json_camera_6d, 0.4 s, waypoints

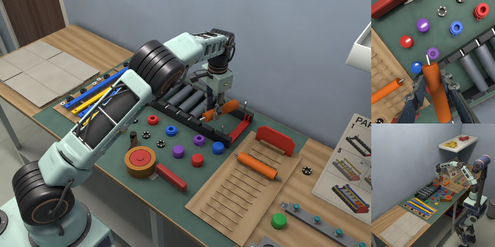R 97 -44 1150, -2 72 70, -56 -59 59, 34. Base. Camera 924, 2 -71 -70
{"arm": {"position": [0.097, -0.044, 1.150], "rotation": [-0.831, 0.372, -0.413, -0.556, -0.589, 0.587], "gripper": 0.034}, "base": [0.000, 0.000, 0.000]}

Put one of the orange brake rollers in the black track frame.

{"arm": {"position": [0.093, -0.059, 1.217], "rotation": [-0.653, 0.519, -0.551, -0.757, -0.466, 0.458], "gripper": 0.000}, "base": [0.000, 0.000, 0.000]}
